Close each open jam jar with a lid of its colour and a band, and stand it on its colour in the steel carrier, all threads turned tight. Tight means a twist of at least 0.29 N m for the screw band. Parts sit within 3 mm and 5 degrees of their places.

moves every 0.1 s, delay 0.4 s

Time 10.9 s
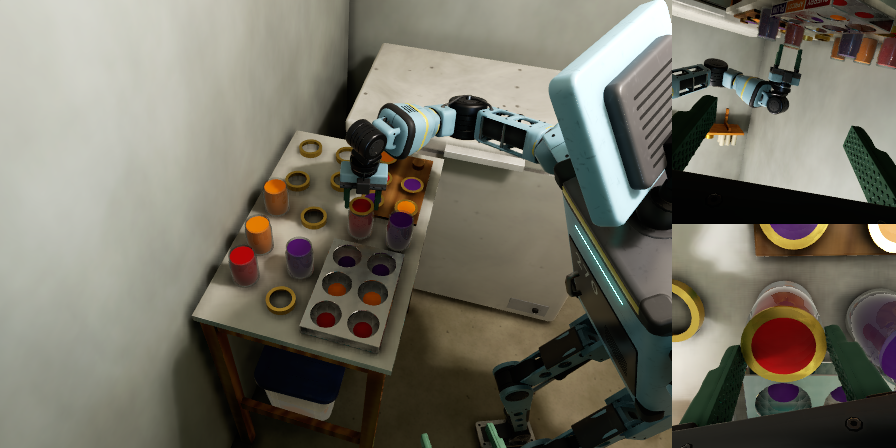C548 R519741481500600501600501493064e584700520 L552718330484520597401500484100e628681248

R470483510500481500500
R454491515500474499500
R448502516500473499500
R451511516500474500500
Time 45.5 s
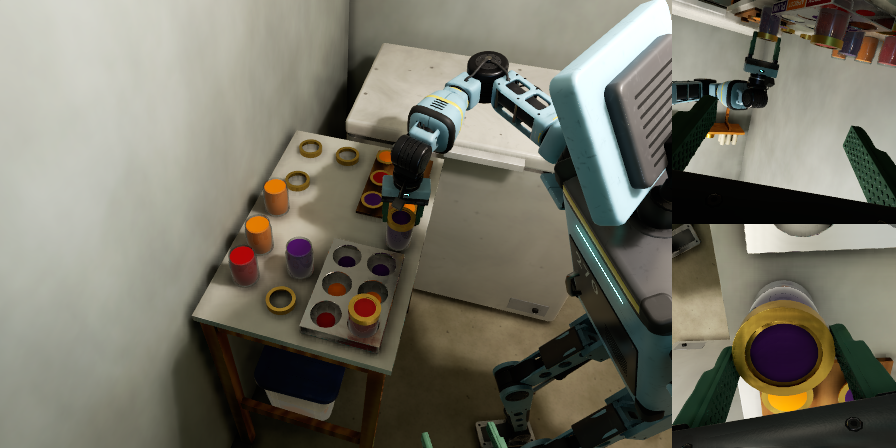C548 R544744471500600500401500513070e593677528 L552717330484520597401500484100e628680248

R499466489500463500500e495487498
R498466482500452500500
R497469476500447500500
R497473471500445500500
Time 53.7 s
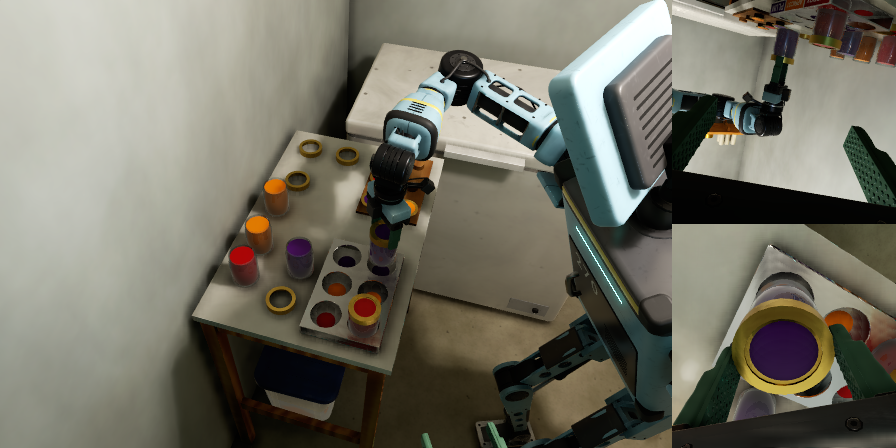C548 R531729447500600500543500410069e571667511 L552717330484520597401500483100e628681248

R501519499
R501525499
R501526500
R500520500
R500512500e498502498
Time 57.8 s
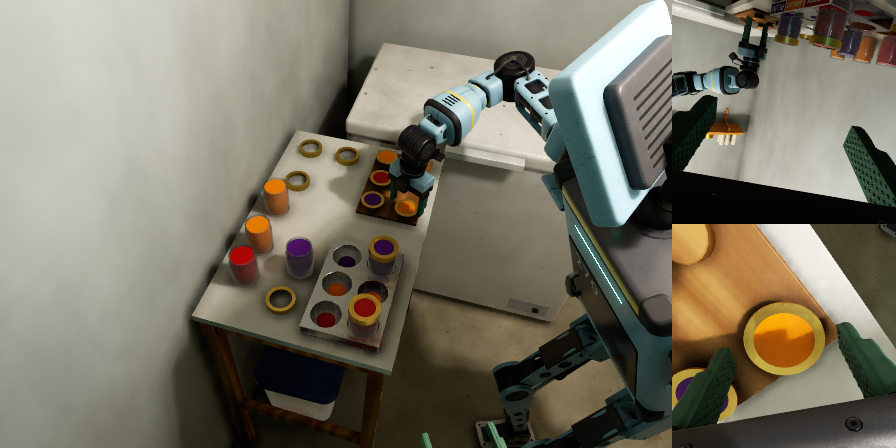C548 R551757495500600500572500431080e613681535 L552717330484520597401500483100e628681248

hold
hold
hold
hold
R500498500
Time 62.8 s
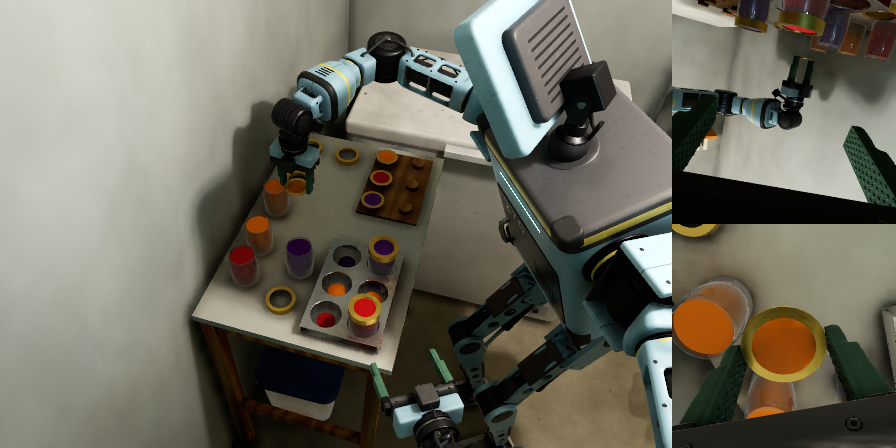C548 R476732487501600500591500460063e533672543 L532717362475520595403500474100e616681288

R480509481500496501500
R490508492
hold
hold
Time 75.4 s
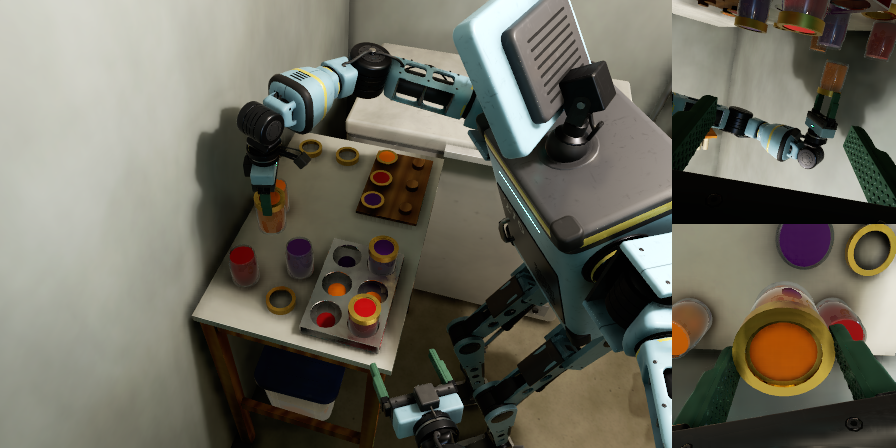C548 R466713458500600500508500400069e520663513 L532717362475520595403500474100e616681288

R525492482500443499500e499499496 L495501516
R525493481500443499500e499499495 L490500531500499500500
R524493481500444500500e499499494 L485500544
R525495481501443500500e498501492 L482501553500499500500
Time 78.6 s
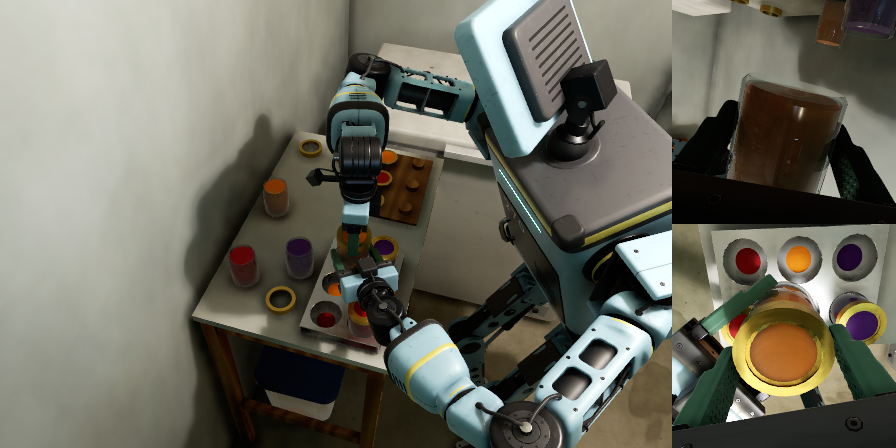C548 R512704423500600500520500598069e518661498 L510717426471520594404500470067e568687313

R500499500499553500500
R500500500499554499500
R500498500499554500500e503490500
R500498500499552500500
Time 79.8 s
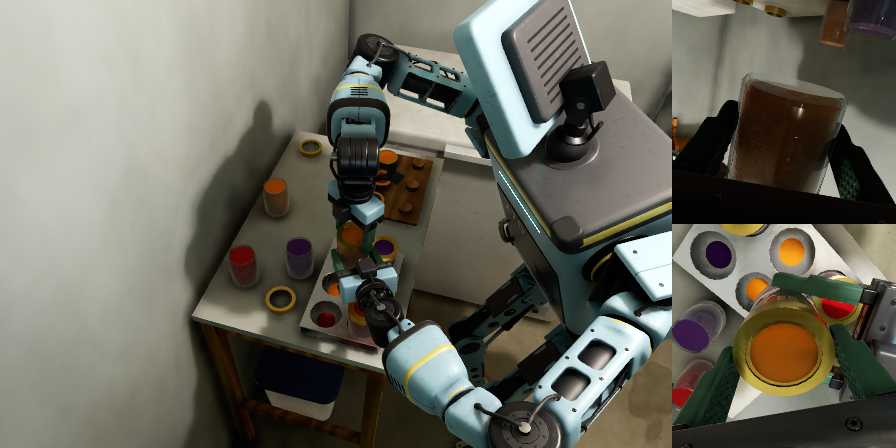C548 R512705423501600500556499417070e521651499 L510718426473520594404500473067e568687313

hold
R500500500500504500500 L500500500500497501532
hold
L500499500500498500500
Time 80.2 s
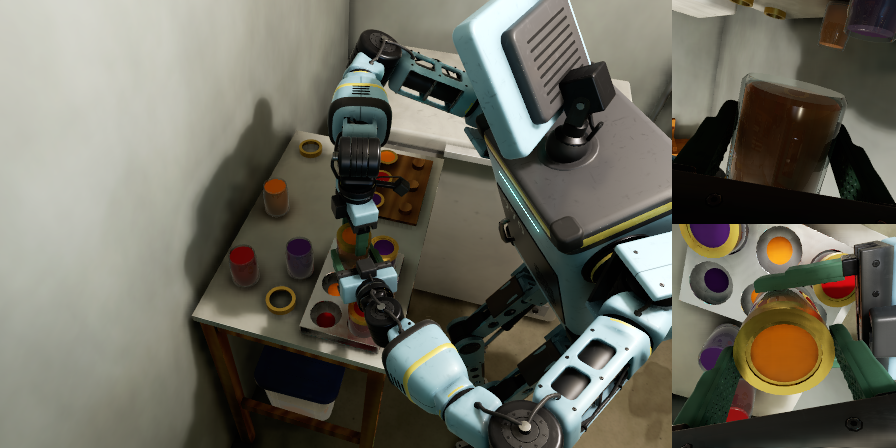C548 R512705423500600500531500405069e522649499 L510718426473520594404500472068e568686313

R500500501500498500500 L501500497
R496511505500490500500 L504500484
R492525510500481500500 L509501470
R488540516501473500500 L513500456
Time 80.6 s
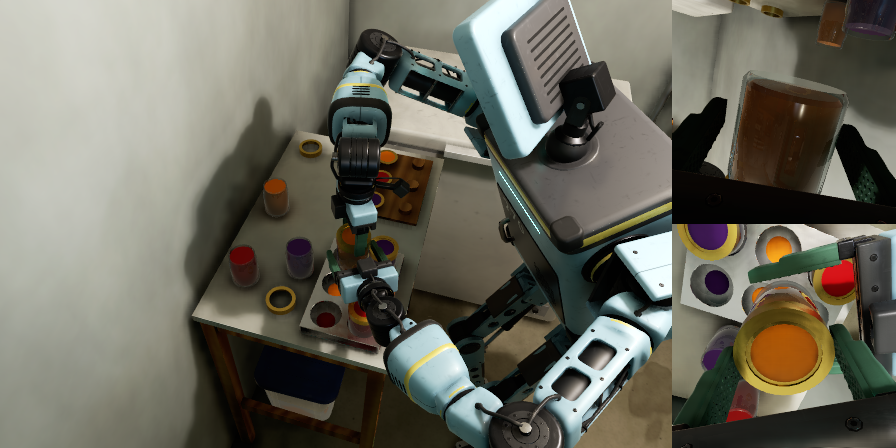C548 R512705423500600500527500404069e522648499 L510718426471520594404500471093e568687313

R486546518501469500500e494528514 L516499448500501500500
R488541515500473500500e496524513 L518499446
R492530511500480500500e498516509 L519500446500502500500
R497516505501489500500 L519500444
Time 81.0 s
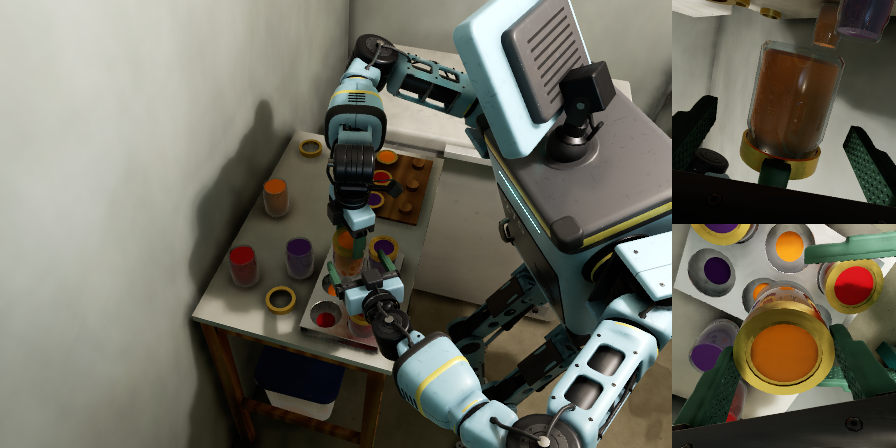C548 R509713426500600500546500411069e521652501 L513718417471520593405500470100e573686309

R499504501 L519500444500502501500
L519500445500503500500
R500498500500500500500 L517500447
L514500455500502500500
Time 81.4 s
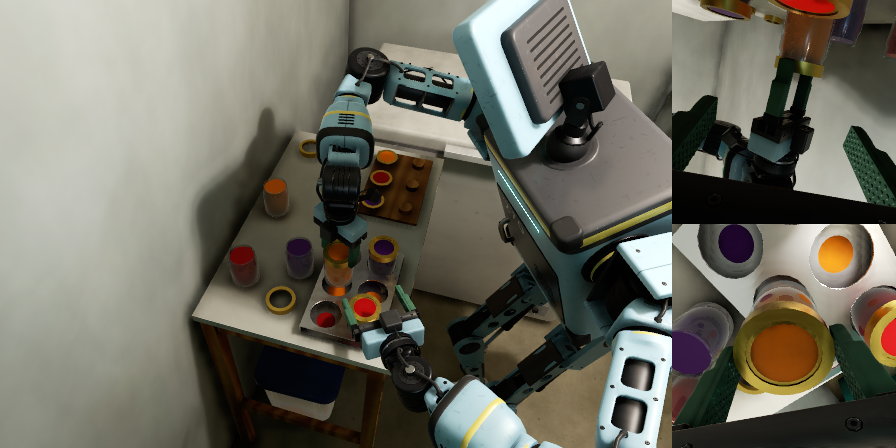C548 R505730432500600500574500433069e519663506 L521717394472520594404500471100e590683296

L511500465
L506500482
L502500495
L500500500
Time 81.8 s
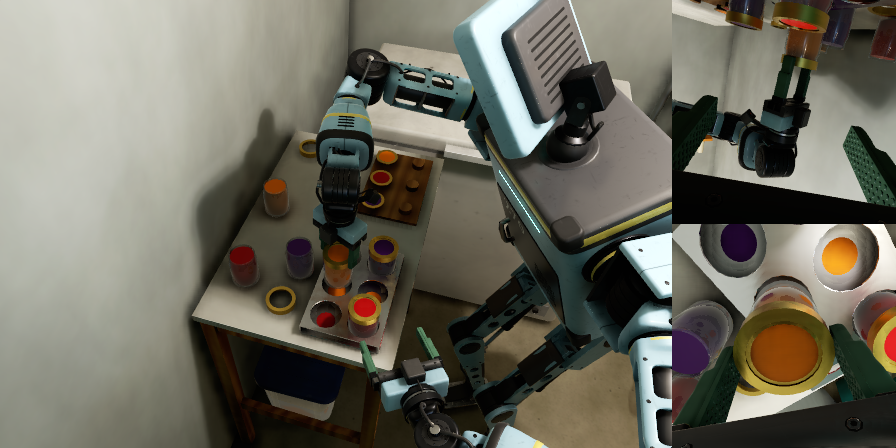C548 R505730432500600500575500434069e518664506 L529717370474520594404500474100e608681289

hold
hold
R500508500499500500500
R499517501498500500500
R499524501
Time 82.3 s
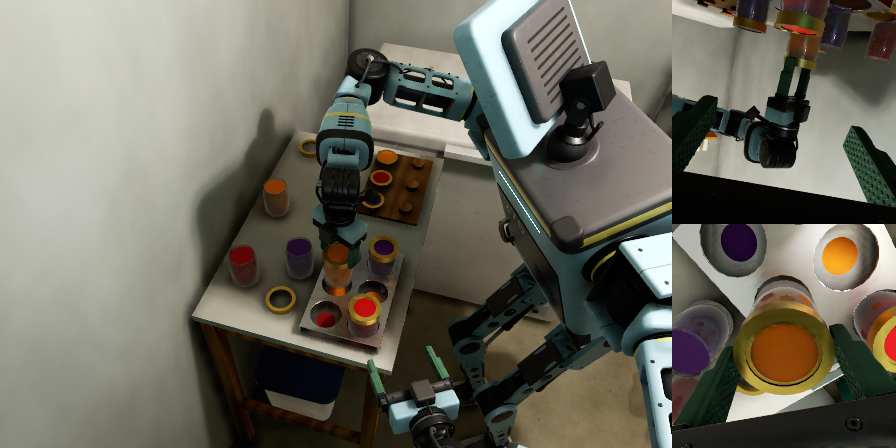C548 R504730432500600500575500434069e518664506 L531717363475520595403500475100e614681288

R499525500
R500521500
R501513500
R501505500
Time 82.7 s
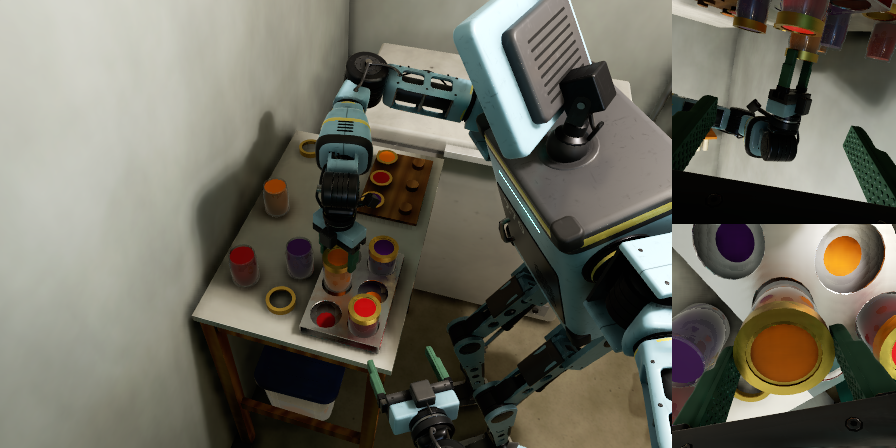C548 R504735432500600499575499434069e518666507 L531717363475520595403500475100e614681288

hold
hold
R500502500500500499511
R500502500500501499500
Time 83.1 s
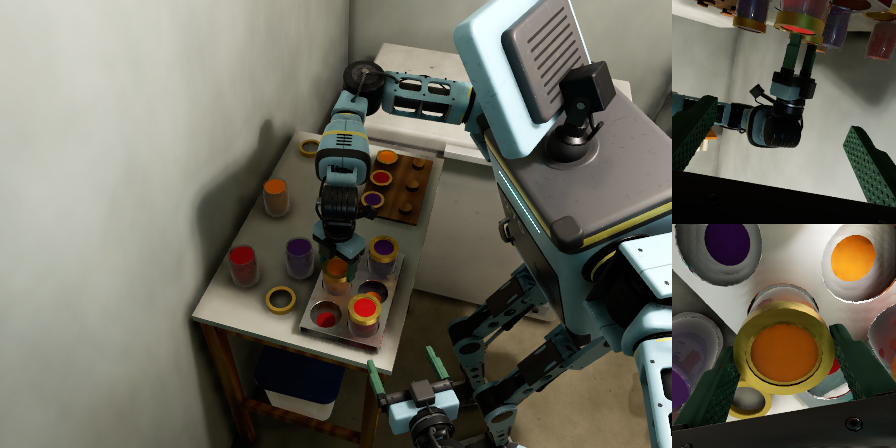C548 R504743432499600499575500434069e517671506 L531717363475520595403500475100e614681288

hold
R501498501
R502486504500498500500e502490506
R504475511500495500500e504485512
R510476530500491500500e510485534
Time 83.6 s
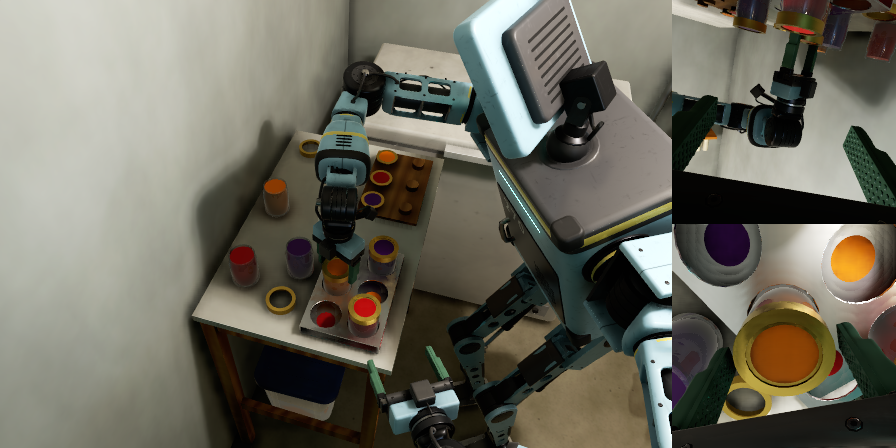C548 R504743432500600499575499433080e517671506 L531717363475520595403500475100e614681288

R517487550500488500500e516491550
R520496561501487500500
R522502563501486500500
R522505562501486500500
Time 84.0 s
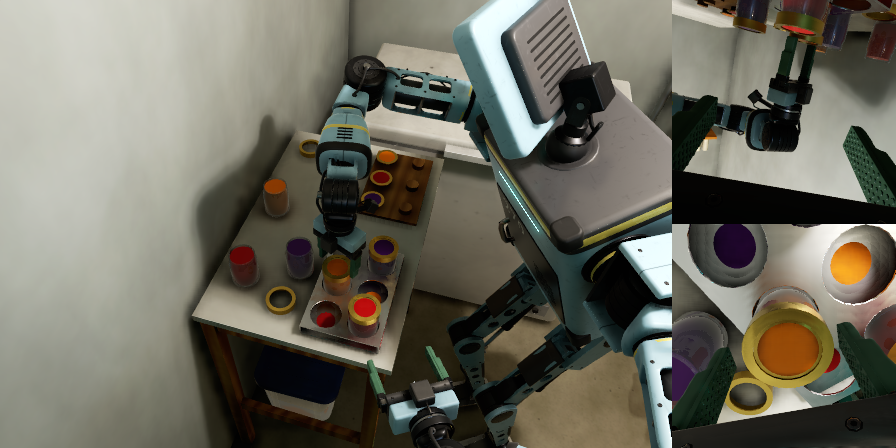C548 R505738435500600499577499436080e518668509 L531717363475520595403500475100e614681288

R522509562501486500500
R521513562501486499500
R521515561501486499500e550515549
R521519560501486500500e555515544
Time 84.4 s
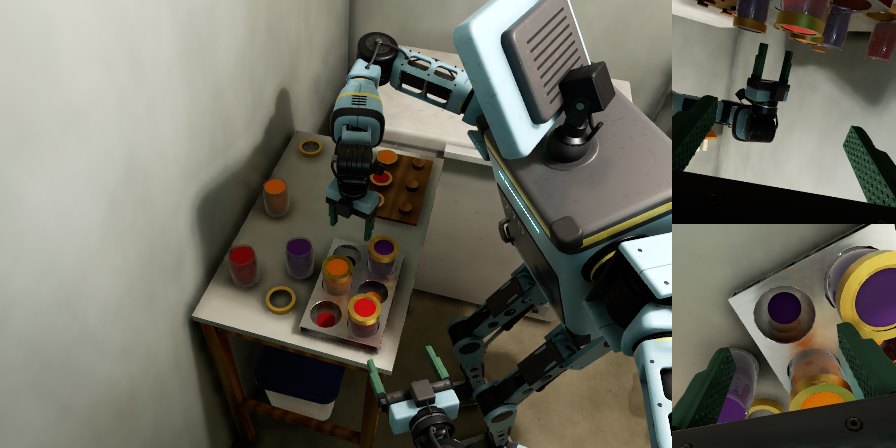C548 R513735459500600499588500452080e527667533 L531717363475520595403500475100e614681288

R520523555501487500500
R514527540501489500500
R508525524501492500500
R503516510501496500500
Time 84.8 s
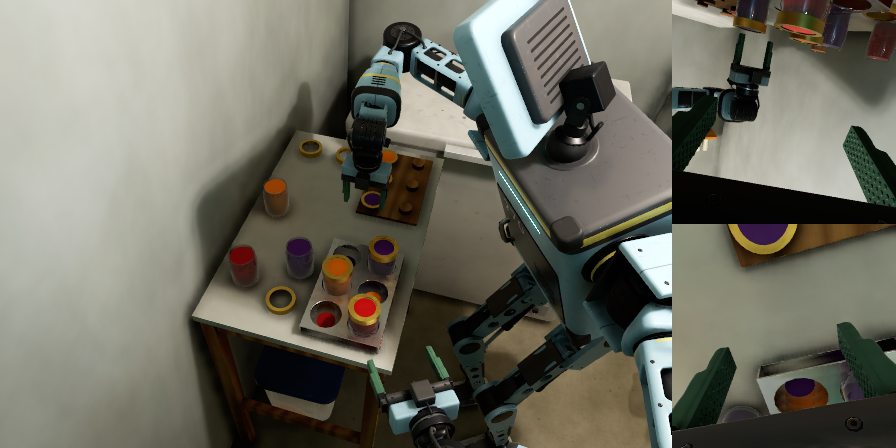C548 R522740485500600499596500471080e547673557 L531717363475520595403500475100e614681288

hold
hold
hold
hold
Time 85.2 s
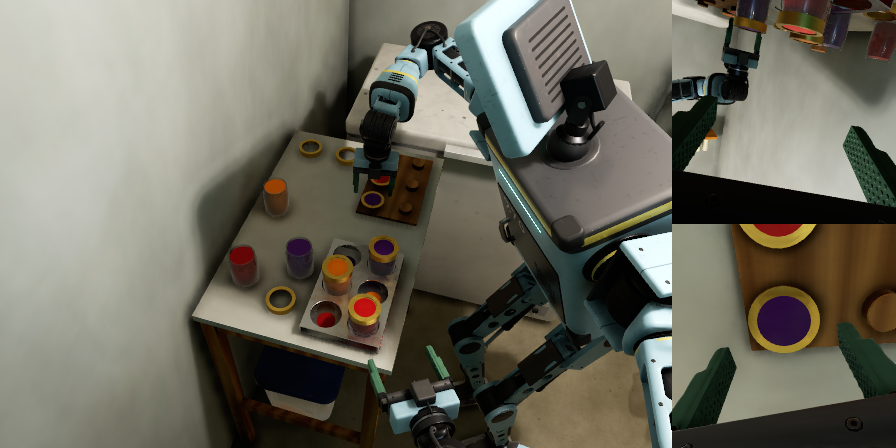C548 R529751503500600499599500488080e565679569 L531717364475520595403500475100e614681288

hold
R500503500
R500507500
R500514500
R500518501
R501513500
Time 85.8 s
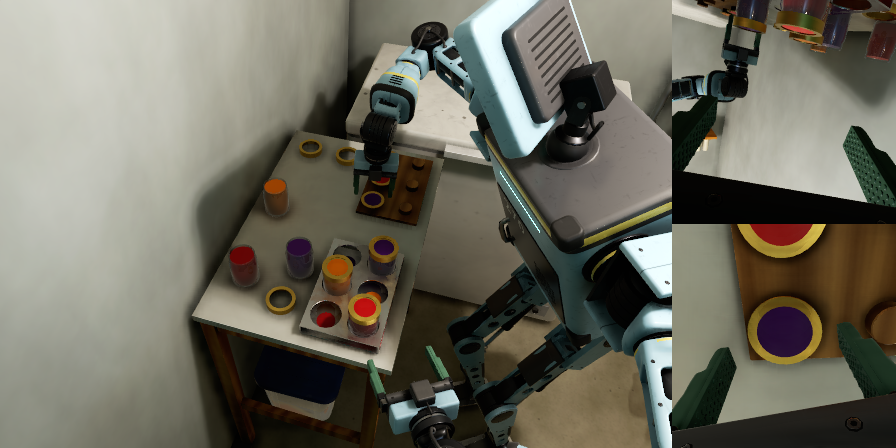C548 R529752503500600500599500489080e565679569 L531717363475520595403500475100e614681288

hold
R500500500
hold
R500500500500500500481
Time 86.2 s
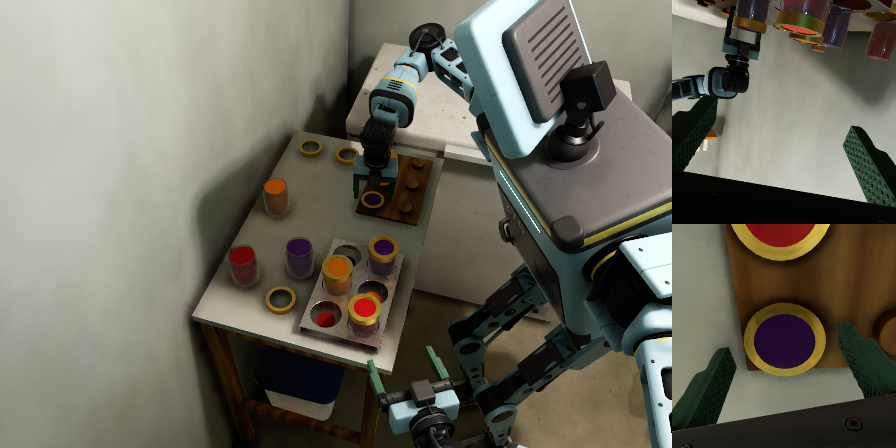C548 R529757503500600500599500488080e564680568 L531717363475520595403500475100e614681288

hold
R500500500500501500500
hold
hold
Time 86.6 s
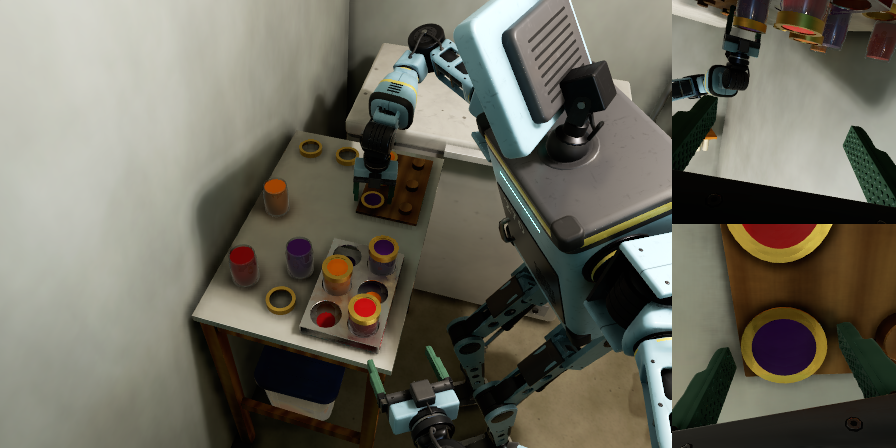C548 R529758504500600500599500488080e563680568 L531717363475520595403500475100e614681288

hold
R499498499
R496488496500498500500
R491477490500495500500
R480472477500491500500
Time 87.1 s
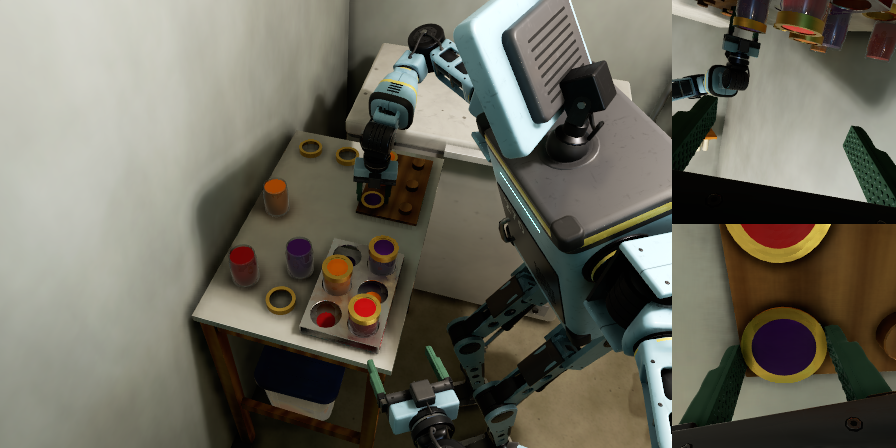C548 R529758503500600500599500488063e563680568 L531717363475520595403500475100e614681288

R469473465500488500500e457483474
R463477458500487499500
R461480457500487500500
R462482456500486500500
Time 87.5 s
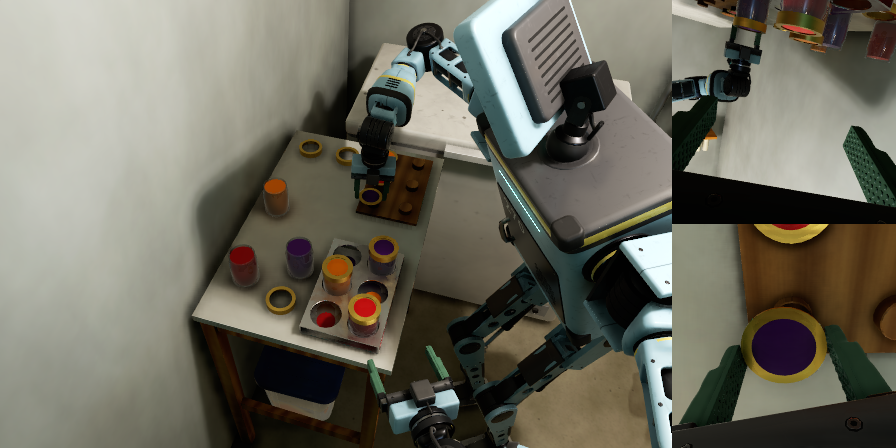C548 R526752500500600500600500493063e562679567 L531717363475520595403500475100e614681288

R462483456500486500500e462486456
R461484455500487500500
R460485455500487501500
R461487456500487501500
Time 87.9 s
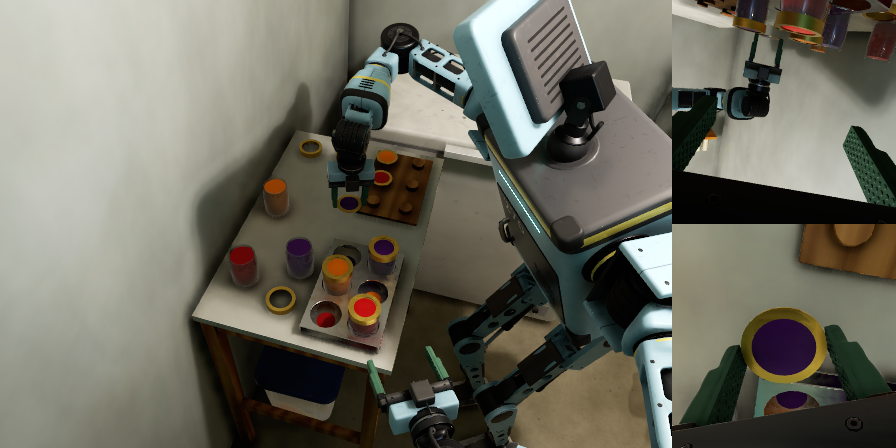C548 R510742482500600500599500513063e542673553 L531717363475520595403500475100e614681288

R462490458500487500500e478497452
R470497466500489500500e484500460
R480502477500492501500e490502472
R490503490e496503488
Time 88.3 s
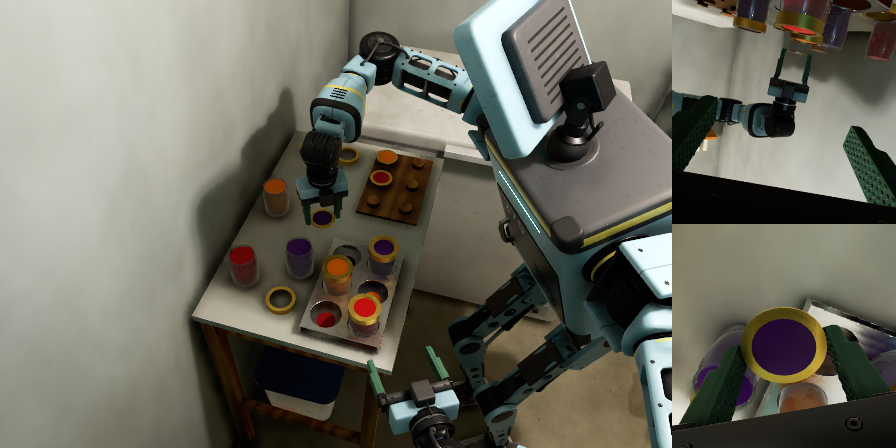C548 R493735463500600500595500533063e527668533 L531717363475520595403500475100e614681288

R497501498e499500497
R500501501499500500500
hold
hold
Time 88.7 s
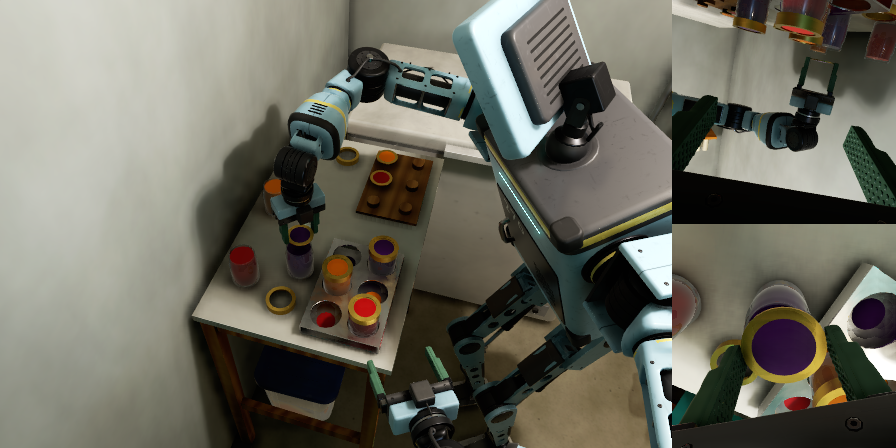C548 R482734450500600501589499546063e520668516 L531717363475520595403500475100e614681288

R499511498500500501500
R499520496
R499519497501500501500
R499511499
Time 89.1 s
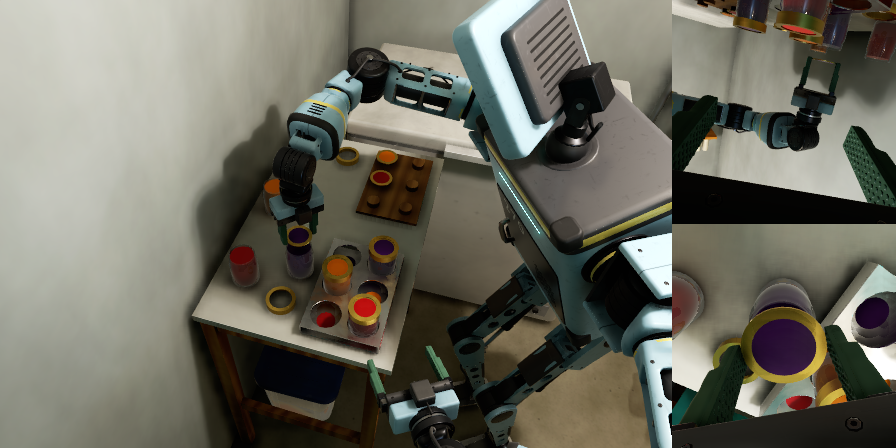C548 R481734450500600500589500546063e520668515 L531717363475520595403500475100e614682288

R500506501
hold
hold
hold
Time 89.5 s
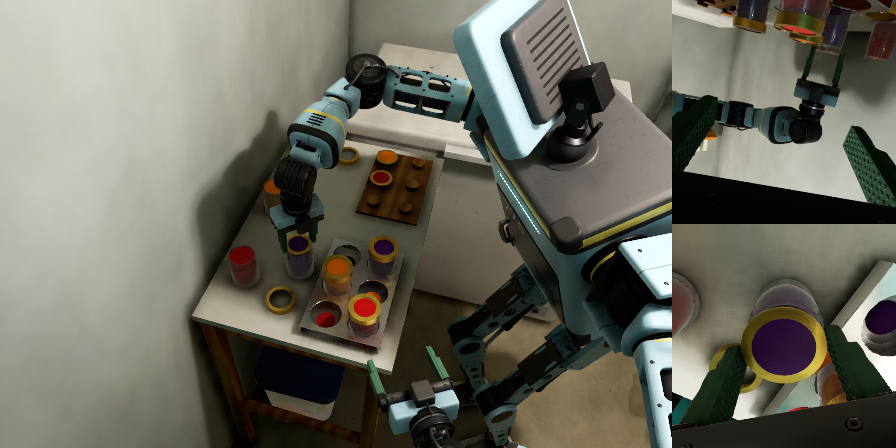C548 R481740449499600500589501546063e519671514 L531717363475520595403500475100e614682288

R500500500500501500523
hold
hold
R501498501
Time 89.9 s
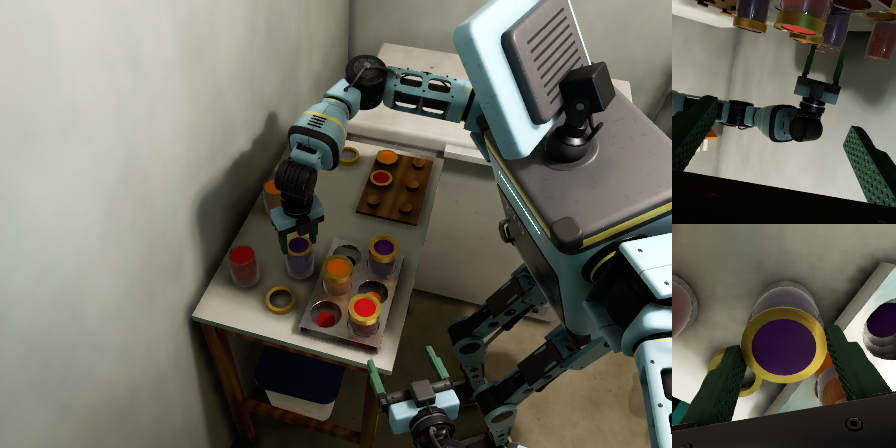C548 R481741449499600501589501546063e519672514 L531717363475520595403500475100e614682288

R502489507500498500500
R505481518500496500500
R511485537500493500500e514490536
R516495555500491499500e522495551
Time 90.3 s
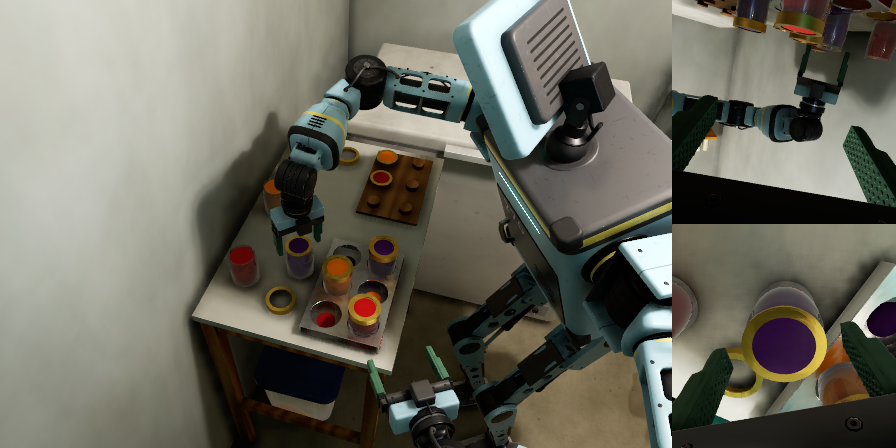C548 R481741449499600501589501545086e519672514 L531717363475520595403500475100e614682288

R518502563500491499500e528502556
R519507564500490499500e532507554
R518507563500490500500e536506550
R519510564501490499500
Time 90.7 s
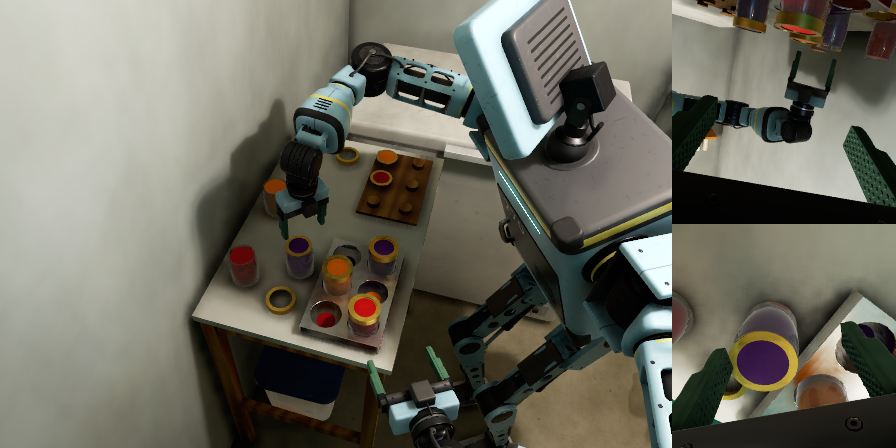C548 R485736460499600500585501552086e522669522 L531717363475520595403500475100e614681288

R519511564501490499500
R519513564501491499500
R519513563501491500500
R519513562500490500500
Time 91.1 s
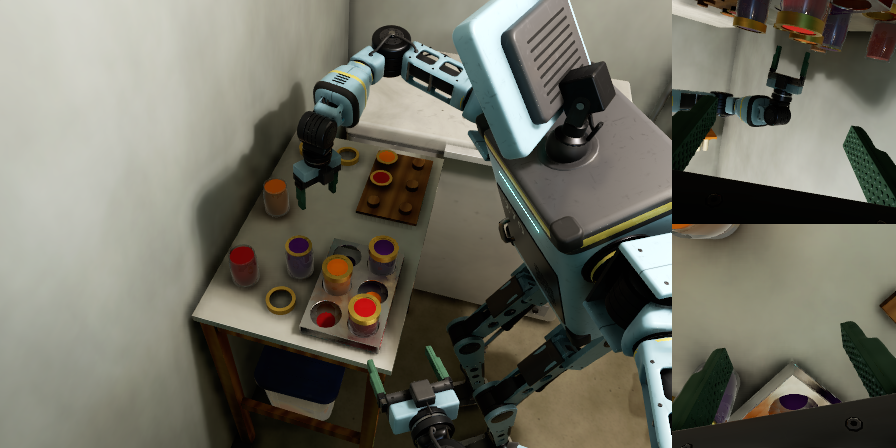C548 R493738488499600500577501564086e536671546 L531717363475520595403500475100e614681288

R519513563500490499500
R518514562501490499500
R518516562501490499500
R517517559501491500500
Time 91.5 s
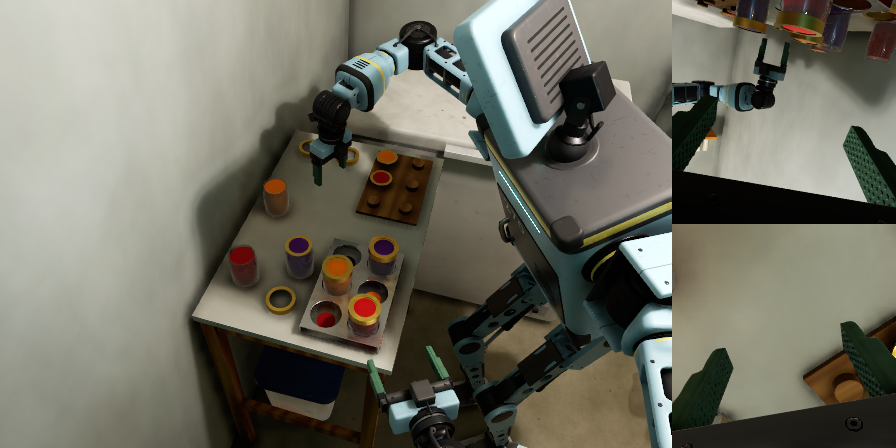C548 R501744515499600500566501575086e555676564 L531717363475520595403500475100e614681288

R514516546501492500500
R510515531500494499500e516505502
R505510516500497500500e508505501
hold
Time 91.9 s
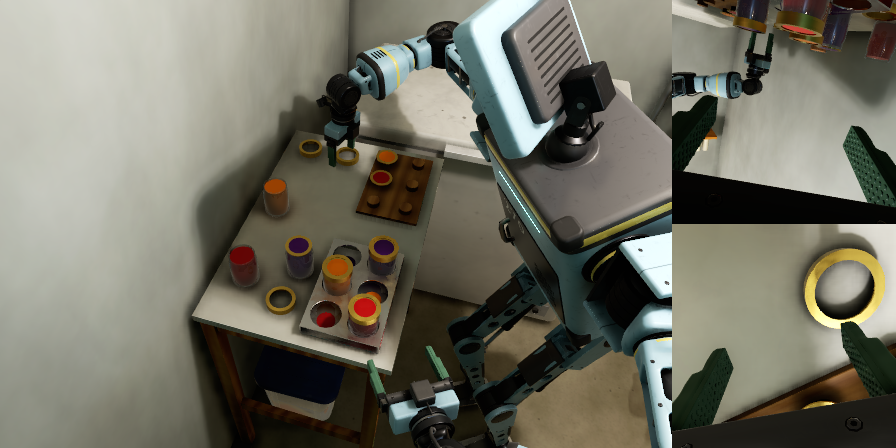C548 R509751542500600500555500584086e575680573 L531717363475520595403500475100e614681288

hold
hold
hold
hold
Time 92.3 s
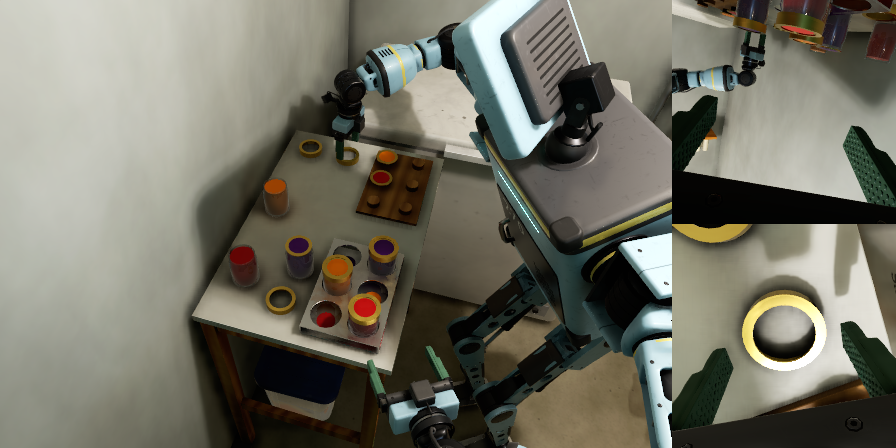C548 R512756554500600500549500587086e584682575 L531717363475520595403500475100e614682288

R500507501
R500515501
R500520500
R500520500
R500513500
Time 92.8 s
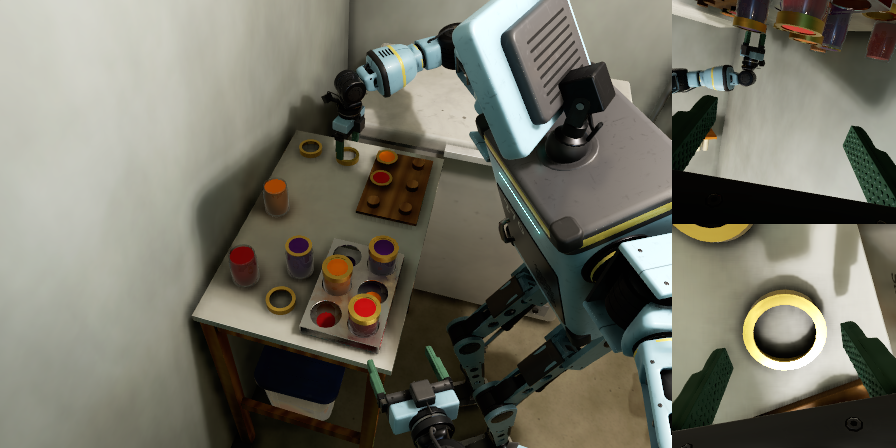C548 R512756554500600500549500587086e584682575 L531717363475520595403500475100e614681288

hold
hold
hold
hold
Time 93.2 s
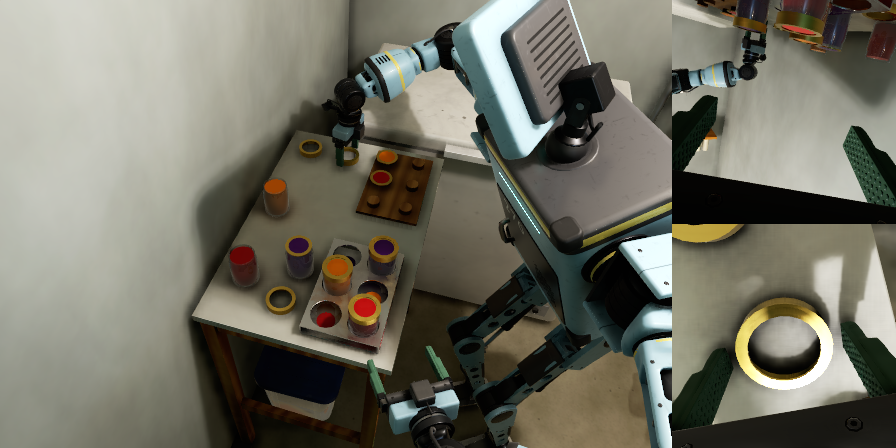C548 R512763554500600500549500587086e581682574 L531717363475520595403500475100e614682288

R500500500500500500472
R500500500500501500500
hold
hold
hold
